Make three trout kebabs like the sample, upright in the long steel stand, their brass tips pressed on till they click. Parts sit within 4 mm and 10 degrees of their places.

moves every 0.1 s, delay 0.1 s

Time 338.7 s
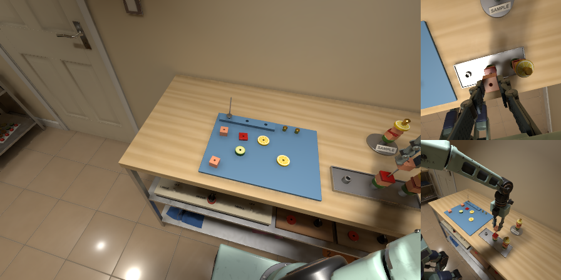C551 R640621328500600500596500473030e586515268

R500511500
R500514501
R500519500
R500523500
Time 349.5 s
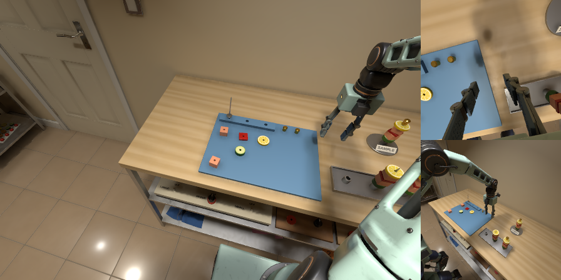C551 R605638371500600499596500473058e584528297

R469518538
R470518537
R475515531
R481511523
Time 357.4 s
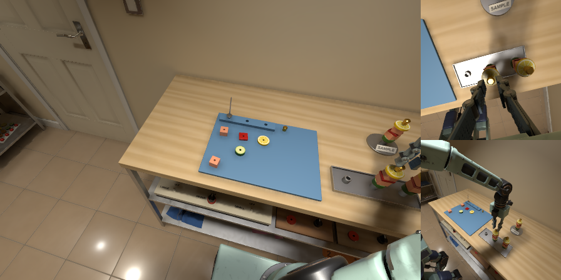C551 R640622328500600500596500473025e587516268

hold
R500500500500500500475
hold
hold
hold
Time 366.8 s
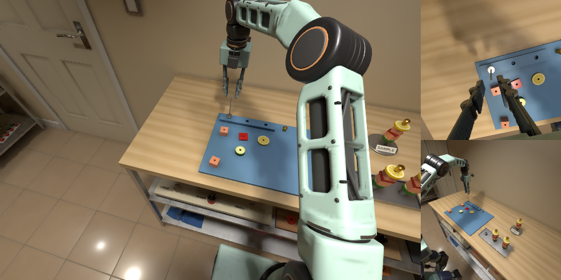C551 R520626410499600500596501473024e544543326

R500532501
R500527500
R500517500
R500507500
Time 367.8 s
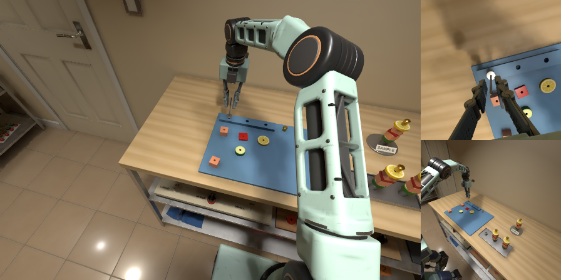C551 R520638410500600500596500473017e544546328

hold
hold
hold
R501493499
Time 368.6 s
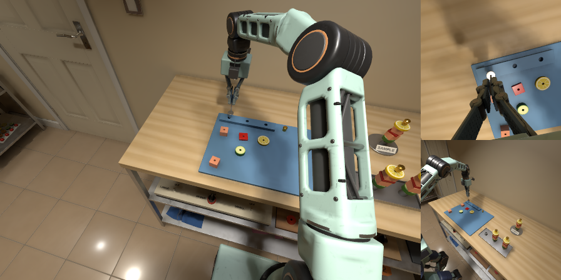C551 R523632408500600500596500473003e546542325

R544495469e530473473
R544499469e528478474
R544500468e524479474
R543500468e521481474
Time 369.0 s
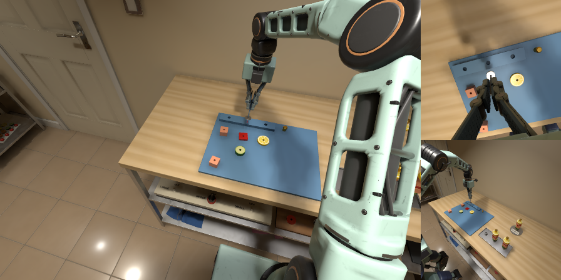C551 R543629394500600501596501473003e560527311

R544500469
R544500469
R544500468
R543500469
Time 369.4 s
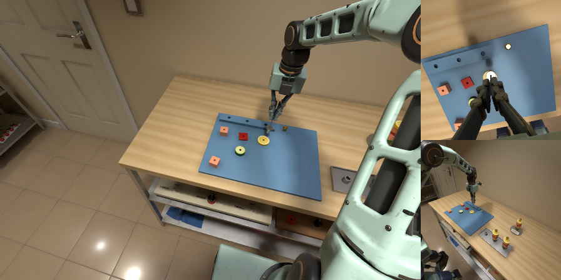C551 R562629380499600501596501473003e567520299

R544500469
R544500469
R544500469
R544500469e513494478
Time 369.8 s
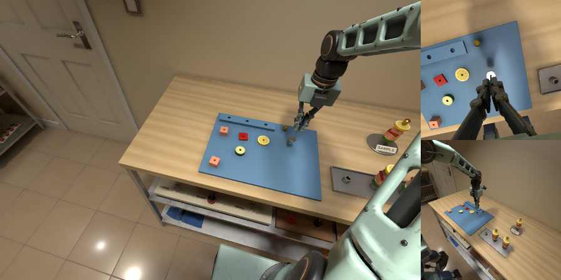C551 R581629366499600501596501473003e572515288

R544500468e513495478
R544500469e511496480
R544500468e511497481
R544500469e511498482
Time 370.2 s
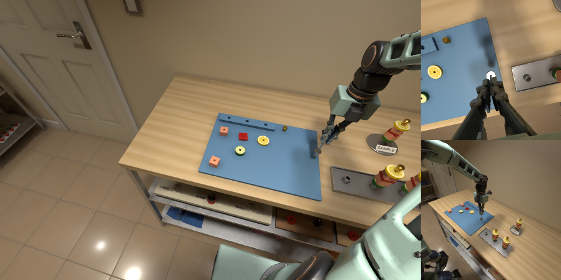C551 R597629354499600501596501473003e576514281

R543500469e510500483
R537500473e509501486
R527500481
R516500489
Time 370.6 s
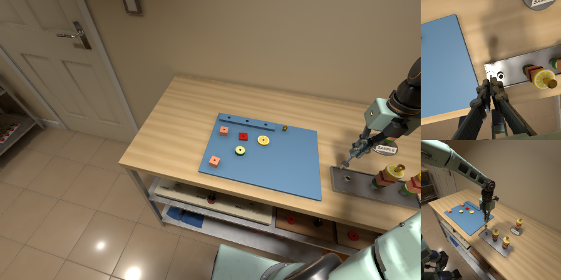C551 R616629339499600501596501473003e582514273

R507500495
hold
hold
hold
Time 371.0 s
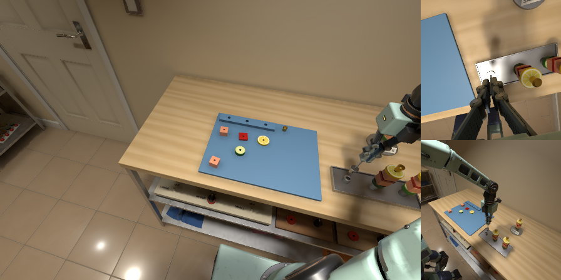C551 R619629337500600500596501473003e582514272

R498502495
R496505491
R497507491
R499507494
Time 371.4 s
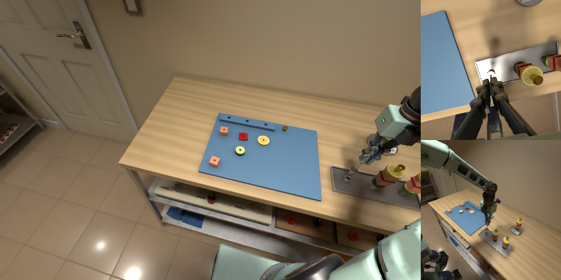C551 R618630335500600500596500473003e581513271

R500508497
R500509500
R499511501
R499511500
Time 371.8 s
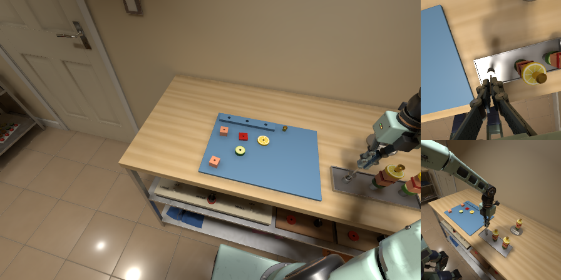C551 R618634334499600500596501473003e583514272

R500510500
R500508500
R500505500
hold
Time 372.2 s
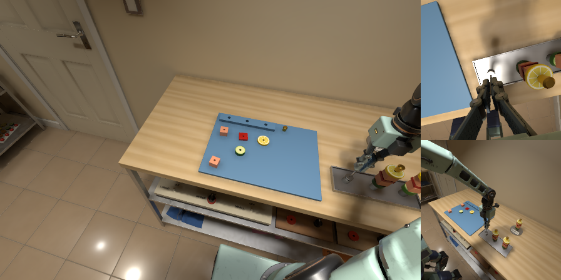C551 R618638334500600500596500473003e584515273

hold
R500500500500500500540
R500500500500500500540
R500500500500500500540
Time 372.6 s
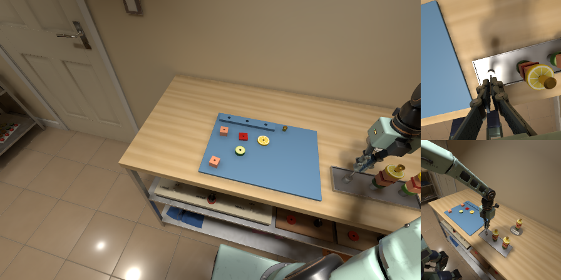C551 R618638334500600500596500473007e584515273

R500500500500500500540
R500500500500500500530
hold
hold
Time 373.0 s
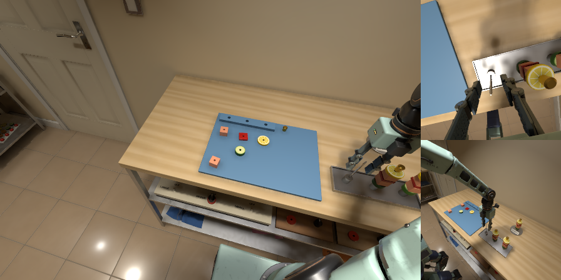C551 R618638334500600500596500473052e584515273

hold
R500494500
R500483500
R496470502
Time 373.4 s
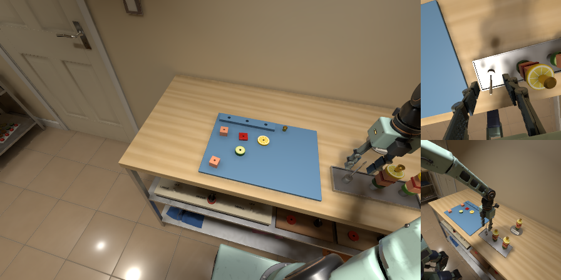C551 R618638334500600500596500473054e583515273

R488462504
R475469508
R462487513
R453504516
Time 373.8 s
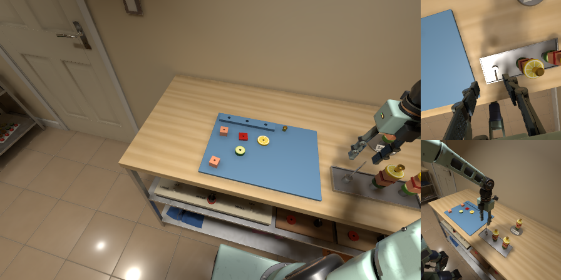C551 R611623337500600500596500473054e573509270

R452511517e491498509
R453514516e494500511
R453516515e494502514
R452516516
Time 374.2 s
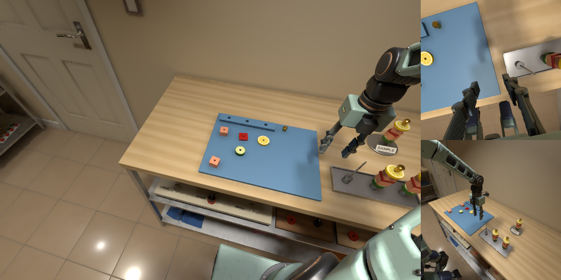C551 R593627343500600500596500473054e570509274

R453516516
R454516516
R453516516
R453515516
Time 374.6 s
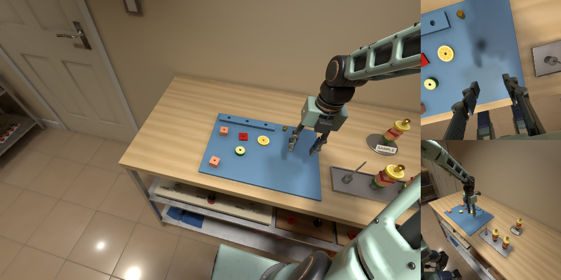C551 R572635350500600500596500473054e567510282

R452515516
R453516517
R454516516e490512525
R454515515e489512525
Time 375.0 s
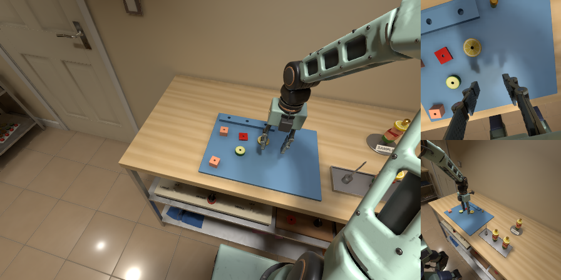C551 R552641357500600500596500473054e562514292

R454515515e485513525
R461513514e485512522
R472509510e489509515
R483505505
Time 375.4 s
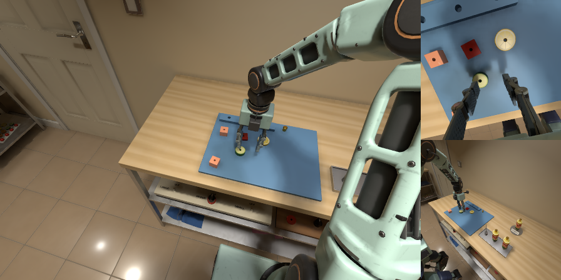C551 R531648364500600499596500473054e555520304

hold
hold
hold
R500500500
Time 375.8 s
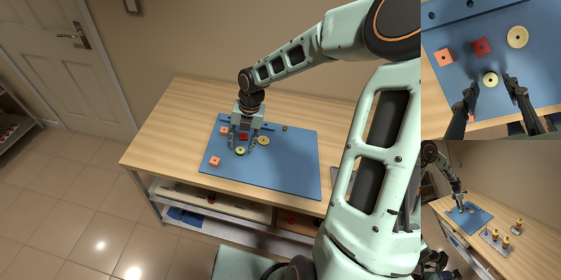C551 R528649365500600500596500473054e554521305

R500501500
R499508500
R499515500
R499516500
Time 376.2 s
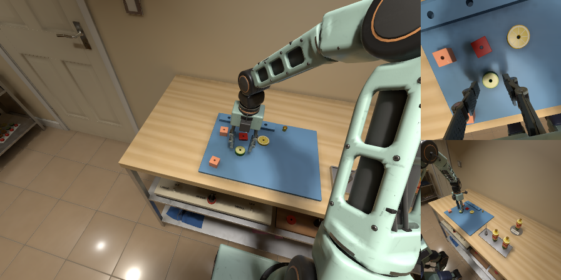C551 R528652365500600500596500473054e554522307

R500512500
R500506500
hold
R500500500
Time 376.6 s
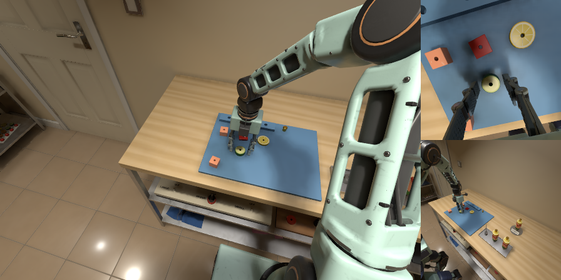C551 R528656365500600500596500473054e554524309

hold
R500500500500500500482
hold
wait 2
R501498500
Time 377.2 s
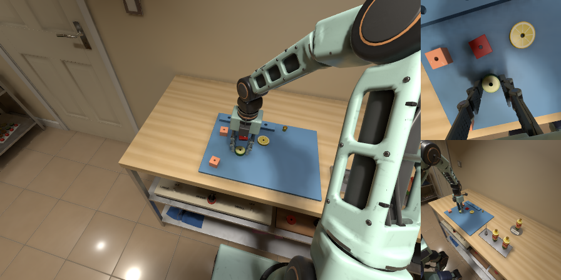C551 R528656365500600500596500473038e554524309

R505490498
R512481496
R527477492
R541479489
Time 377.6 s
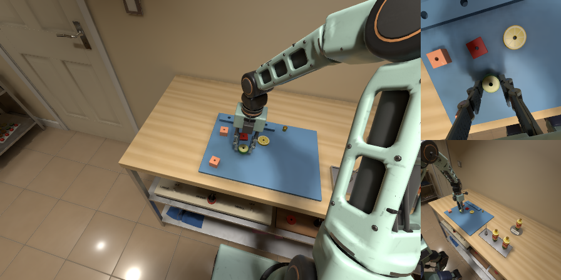C551 R534649364500600500596500473038e556519303

R548481486
R549482486
R548483486e518490475
R548484486e516492476
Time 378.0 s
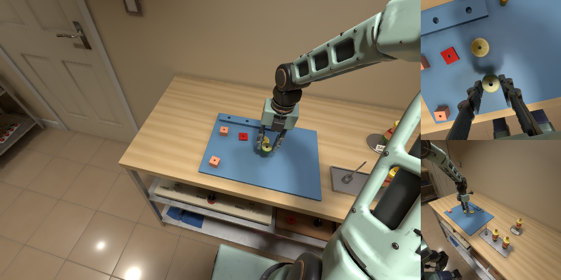C551 R555641358499600500596501473038e564514291

R550483486e513493476
R549483486
R548483487
R548483486
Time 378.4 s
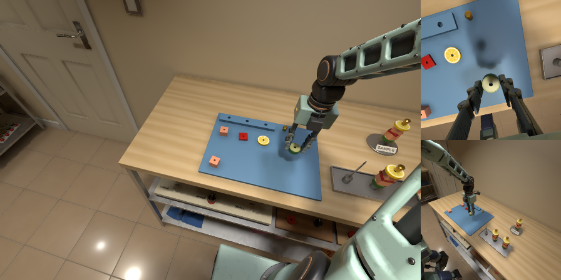C551 R573634352499600500596501473038e568511283

R548483486
R549483486
R549484486
R549484486
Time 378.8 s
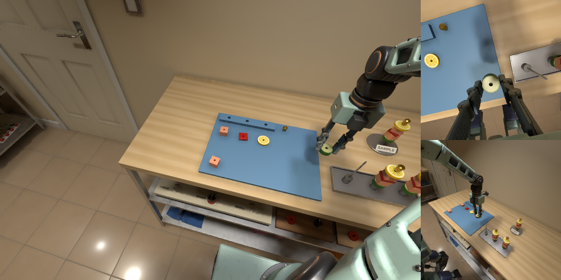C551 R597626345499600500596501473038e572510274

R548486487e514503490
R547489487e516505491
R538493489e513505494
R525496493
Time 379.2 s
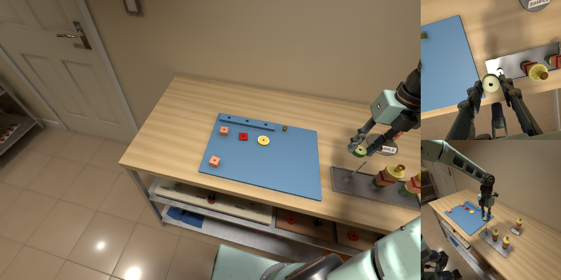C551 R615621340499600500596501473038e577511271

R512498497
hold
hold
hold
